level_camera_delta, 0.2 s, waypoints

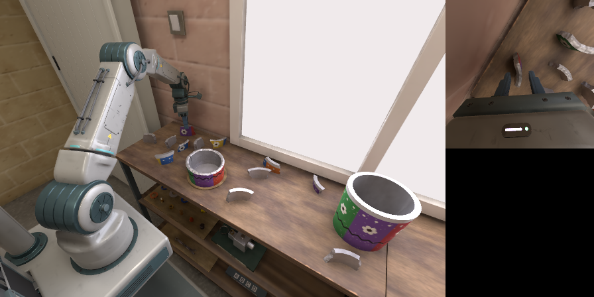R -200 510 893, 4 100 -1, 14 -2 -99, 38. Camera 579, -1 60 80, 100 2 0

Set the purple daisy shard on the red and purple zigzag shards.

R506520501500495500500
